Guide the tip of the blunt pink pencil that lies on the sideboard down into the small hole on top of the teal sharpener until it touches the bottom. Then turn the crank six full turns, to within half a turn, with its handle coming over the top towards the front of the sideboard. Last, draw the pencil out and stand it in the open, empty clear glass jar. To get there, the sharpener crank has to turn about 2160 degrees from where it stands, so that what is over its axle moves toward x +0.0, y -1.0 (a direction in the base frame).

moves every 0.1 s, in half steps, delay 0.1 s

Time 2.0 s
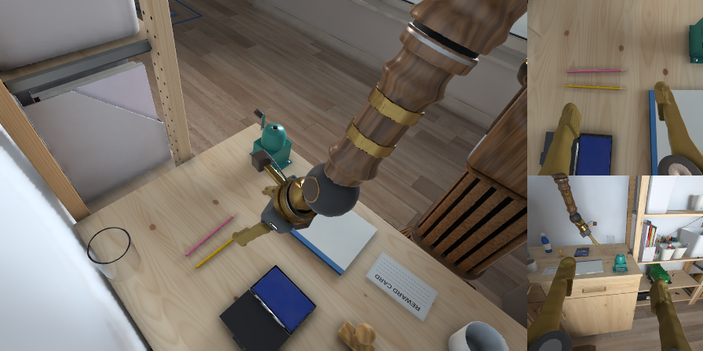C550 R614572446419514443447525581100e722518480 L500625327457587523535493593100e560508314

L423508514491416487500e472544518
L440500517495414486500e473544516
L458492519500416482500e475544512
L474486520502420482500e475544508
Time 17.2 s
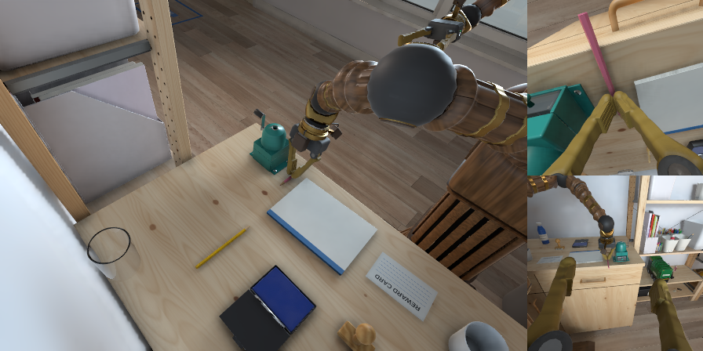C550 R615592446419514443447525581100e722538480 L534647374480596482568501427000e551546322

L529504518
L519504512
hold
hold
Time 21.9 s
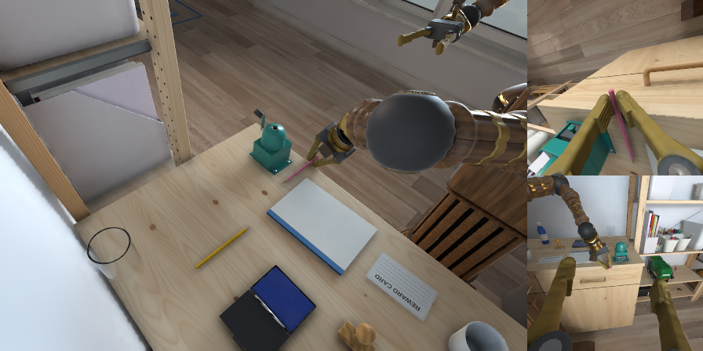C550 R614592446419514443447525581100e722538480 L548650388472591530563541433005e551554309

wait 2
L500488496502500500500
L500476496504498500500
L496458500508492501500
L492444503514488501500
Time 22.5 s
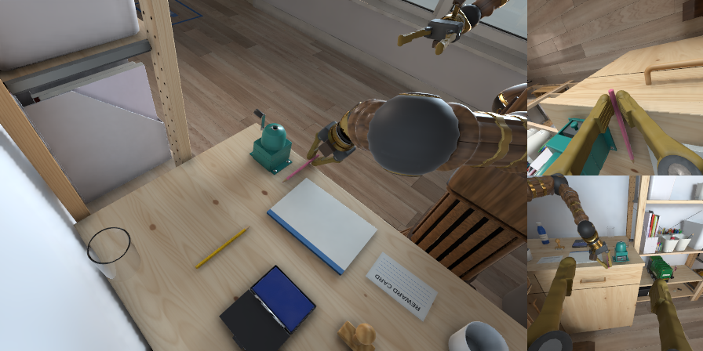C550 R614592446419514443447525581100e722538480 L547647388471591531563542435005e551554307

L487434509524482502500
L481428512532476503500
L479428512536472503500
L475426512538470501500
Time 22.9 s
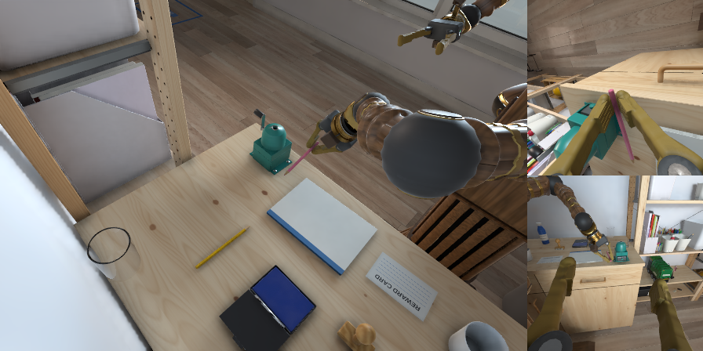C550 R614592446419514443447525581100e722538480 L544635390466585541570552451005e554555298

L475426512538470501500
L473424510538470503500
L473422508538470503500
L471420508540470503500
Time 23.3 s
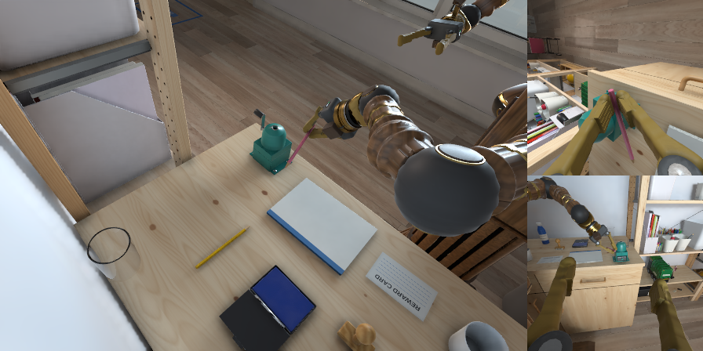C550 R614592446419514443447525581100e722538480 L540623393457574552576561476005e556559290

L471422506540470503500
L471424506540470503500
L472428504538472503500
L470430501538470503500
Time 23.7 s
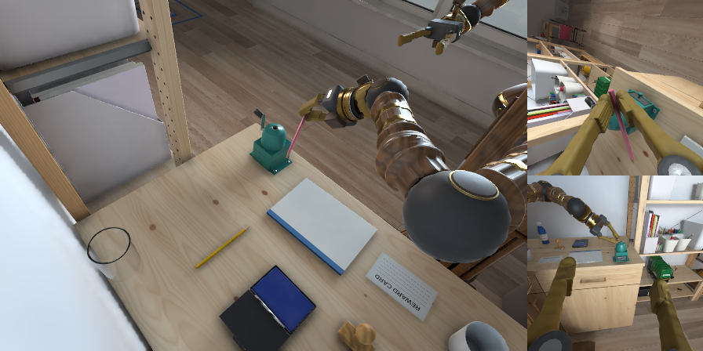C550 R614592446419514443447525581100e722538480 L535611394447561559577564503005e558562285

L470434499538470503500
L470436499540470503500
L472436500540470503500
L472438498540470503500
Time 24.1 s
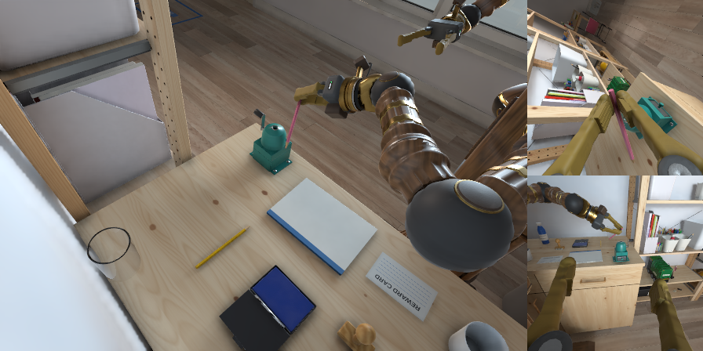C550 R614592446419514443447525581100e722538480 L530600395436547561573562530005e559563284

L472440498538470503500
L472448496538470503500
L475454492538470503500
L477464490540470503500
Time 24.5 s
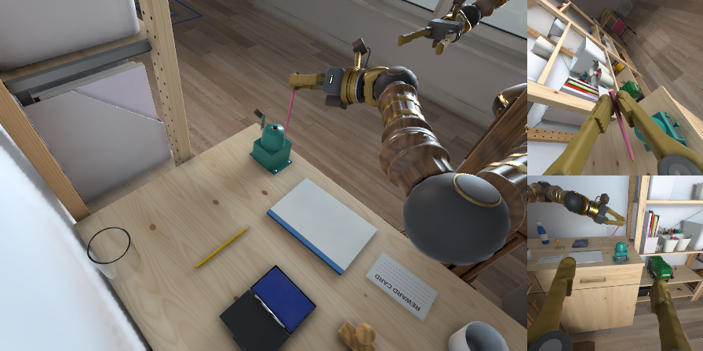C550 R614592446419514443447525581100e722538480 L525592395425533557565553554005e558562286

L479472488540470503500
L481476488540470503500
L481478486538470503500
L483478487538470503500
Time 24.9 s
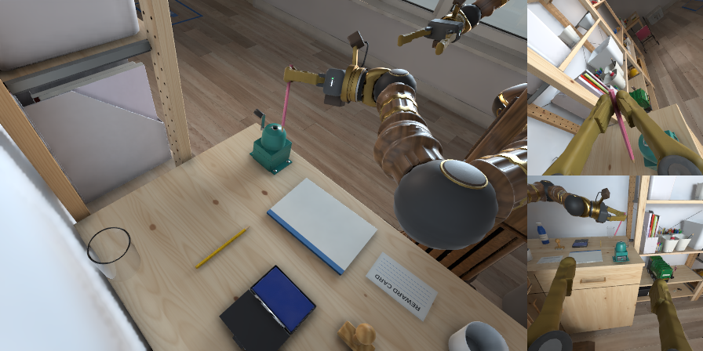C550 R614592446419514443447525581100e722538480 L521588393415520550553540575005e556561291

L483480485538470503500
L483482485538470503500
L483490483538470503500
L486496481538470503500
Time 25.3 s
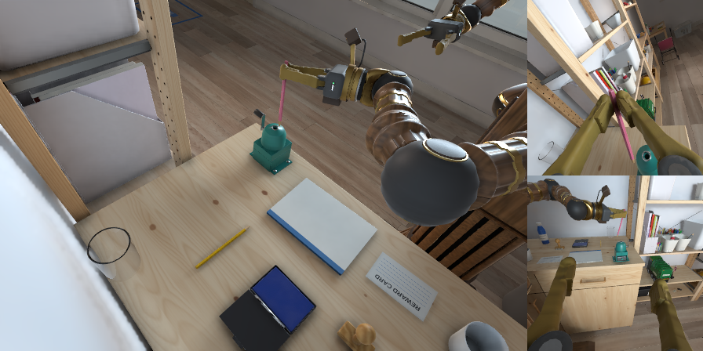C550 R614592446419514443447525581100e722538480 L518585391408509538539522590005e553560297

L490502479536472503500
L496504480534476503500
L498506482526480502500
L499506486518486502500
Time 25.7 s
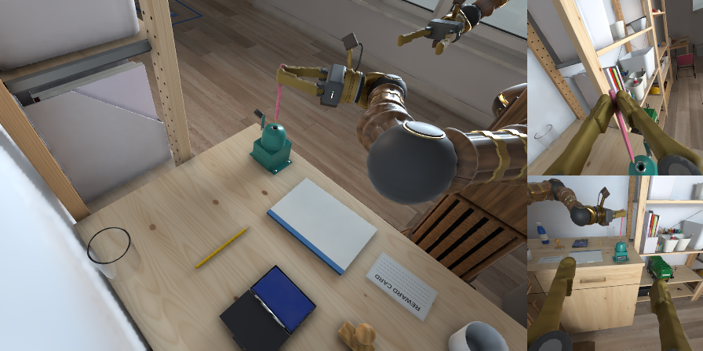C550 R614592446419514443447525581100e722538480 L516586388403501525525504597005e551561304

hold
L501500494504496500500
hold
hold
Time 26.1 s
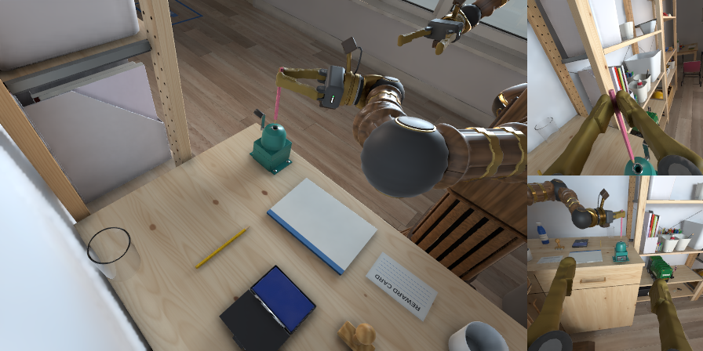C550 R614592446419514443447525581100e722538480 L516586387402500521521500598005e550561305

hold
L502498498
hold
L502498500
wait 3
L502502498
L504508498
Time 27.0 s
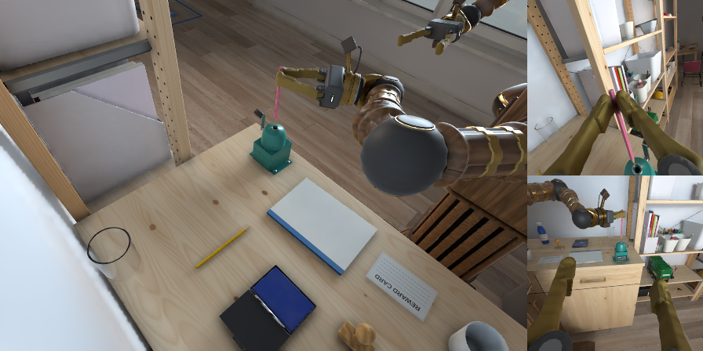C550 R614592446419514443447525581100e722538480 L516586388402500521521500598005e550561306

L504520500
L504530500
L504536500e491518537
L504538498e491520533
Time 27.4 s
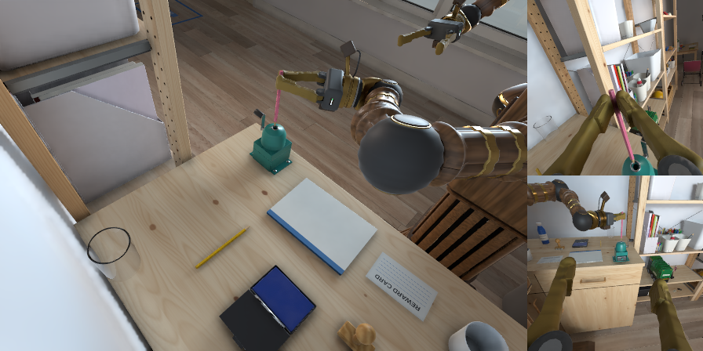C550 R614592446419514443447525581100e722538480 L516590388402500521521500598005e550562308

L502538498
L502536498
L502532498
L502522498
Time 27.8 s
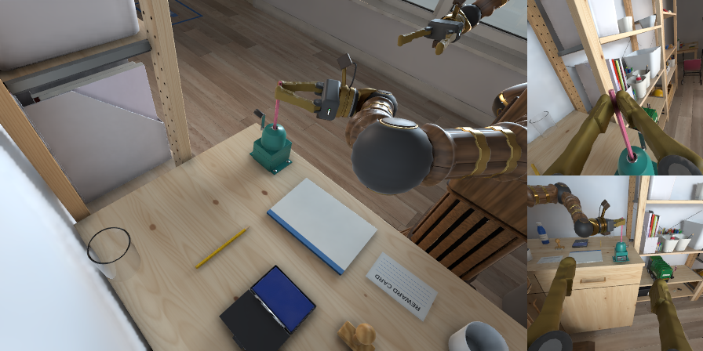C550 R614592446419514443447525581100e722538480 L517596388402500521521500598005e549565310

L502514496
hold
hold
hold
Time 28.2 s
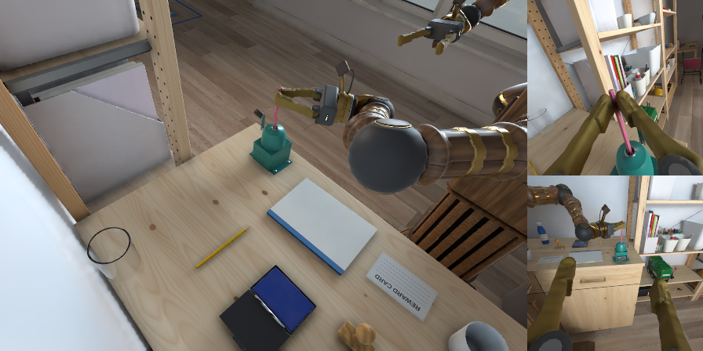C550 R614592446419514443447525581100e722538480 L517599388402500521521500598005e549566310

hold
L502502498
L502508498
L502512498
L502514496
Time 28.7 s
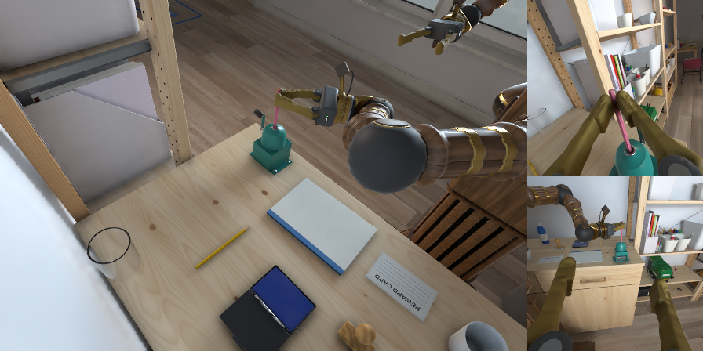C550 R614592446419514443447525581100e722538480 L517600388402500521521500598005e549566311

L502514496
L502514496
L502512498
L502512498
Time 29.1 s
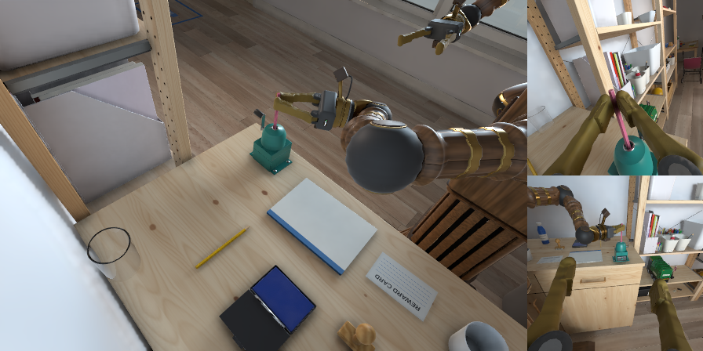C550 R614592446419514443447525581100e722538480 L517602388402500521521500598005e548567312

R502498496 L502498498
hold
hold
hold
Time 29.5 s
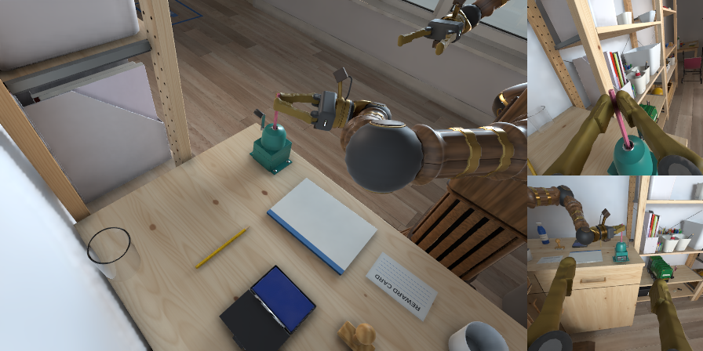C550 R614592445419514443447525581100e722538480 L517602388402500521521500598005e548567312

hold
hold
L502498498500500500524
hold
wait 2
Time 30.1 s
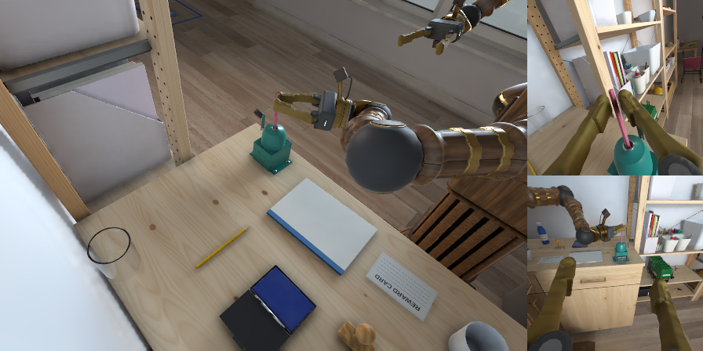C550 R614592445419514443447525581100e722538480 L517602388402500521521500598028e548567312

hold
hold
hold
L508498497
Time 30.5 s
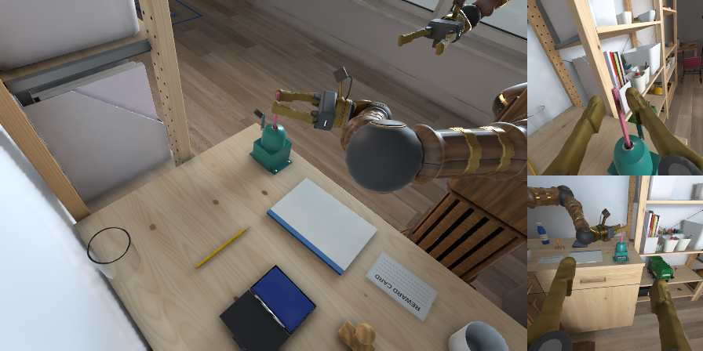C550 R614592445419514443447525581100e722538480 L517602388402500521521500598030e548567312

L517498493
L529500494498498500500
L537500495494498498500
L536502505485496491500
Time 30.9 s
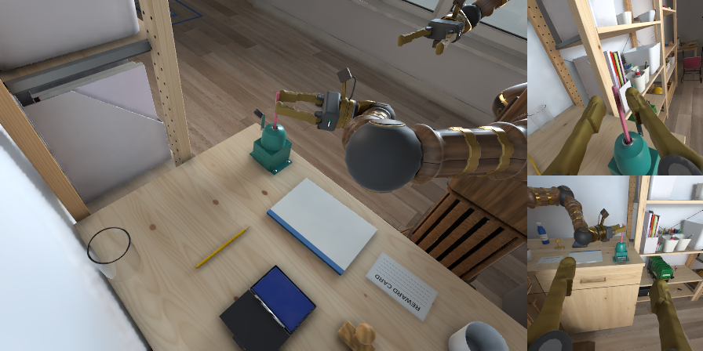C550 R614592445419514443447525581100e722538480 L520602388402501521521501598030e548567313

L529504512473494484500
L522506522466492477500
L518508528462490475500
L514508529460490475500
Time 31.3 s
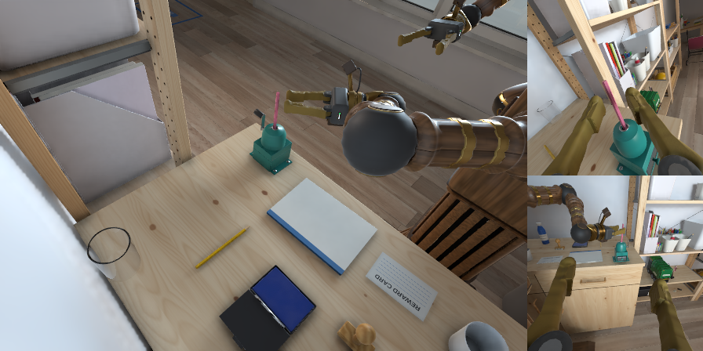C550 R614592445419514443447525581100e722538480 L524603391402515515518516597030e548564319

L512510529460490473500
L504512526458490472500
L498514526460490473500
L494514526460492473500
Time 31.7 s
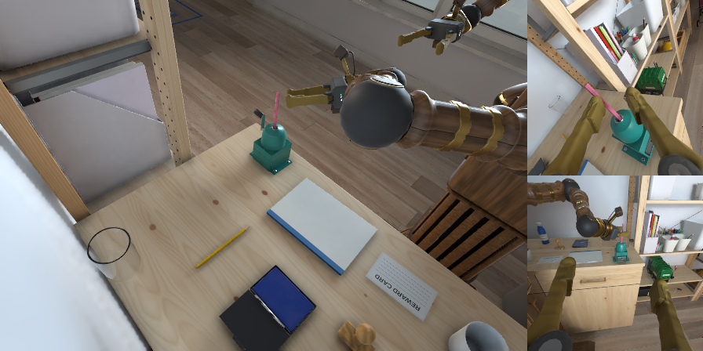C550 R614592445419514443447525581100e722538480 L524606396405532504516536592030e548560328

L492516525460492473500
L490516523458492472500e512480571
L490516523458490472500e517468580
L488514521460490473500e523460582
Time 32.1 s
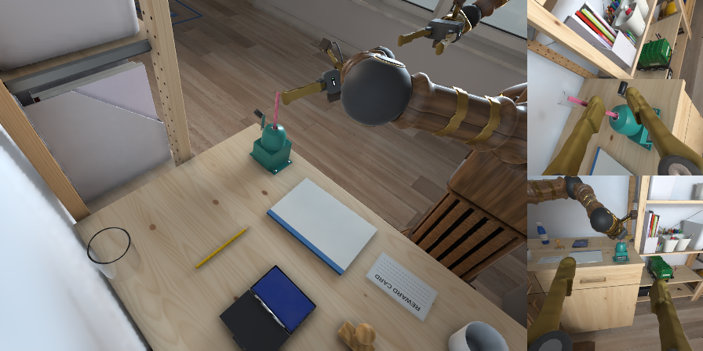C550 R614592445419514443447525581100e722538480 L522609400411545490518554582030e549556337

L488512519460490473500e523472580
L485512515460490473500
L481512510460490473500e522500574
L479514506460490473500e526500576
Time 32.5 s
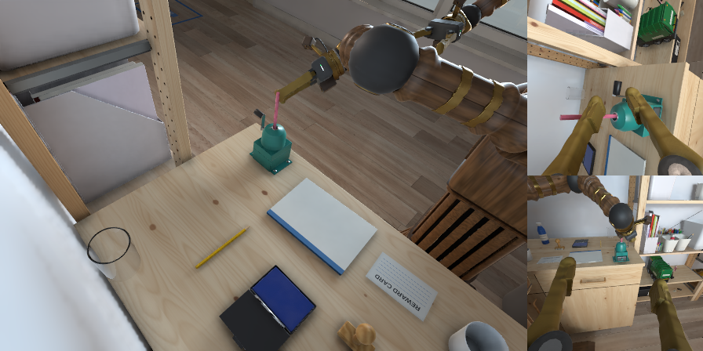C550 R614592445419514443447525581100e722538480 L519611404420554473523569569030e552551347

L480512504460492473500e526508576
L480512504462492473500e526520578
L480512502462492473500
L478514496462490475500
